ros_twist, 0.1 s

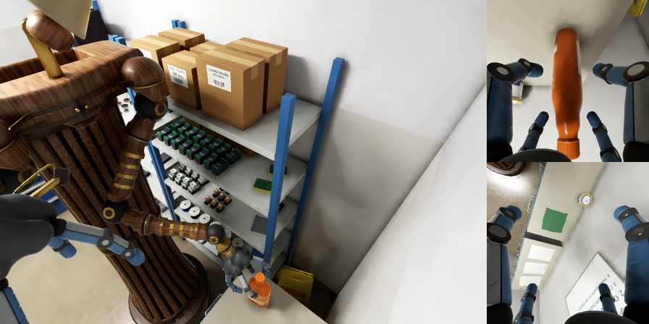R 619 -280 873, 29 1 -96, 90 -34 27, 195, tips 0 -110 179, 109 0 179, 0 109 179, -109 0 179. L 672 145 162, 65 5 -76, -59 66 -46, 119, tips 0 70 179, 69 0 178, 0 -69 178, -69 0 178. Camera 909 -216 1265, -46 57 -68, 78 62 0

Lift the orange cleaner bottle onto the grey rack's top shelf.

right_twist: {linear: {x: 0.000, y: 0.000, z: 0.000}, angular: {x: 0.00, y: 0.00, z: 0.00}}
right_gripper: {position: 0.195}
right_thumb: {thumb_x: 0.000, thumb_y: 0.000, thumb_z: 0.000}
right_index: {index_x: 0.000, index_y: 0.000, index_z: 0.000}
right_middle: {middle_x: 0.000, middle_y: 0.000, middle_z: 0.000}
right_ring: {ring_x: 0.000, ring_y: 0.000, ring_z: 0.000}
left_twist: {linear: {x: 0.070, y: 0.006, z: -0.076}, angular: {x: 0.00, y: 0.00, z: 0.00}}
left_gripper: {position: 0.120}
left_thumb: {thumb_x: 0.000, thumb_y: 0.000, thumb_z: 0.000}
left_index: {index_x: 0.000, index_y: 0.000, index_z: 0.000}
left_middle: {middle_x: 0.000, middle_y: 0.000, middle_z: 0.000}
left_ring: {ring_x: 0.000, ring_y: 0.000, ring_z: 0.000}
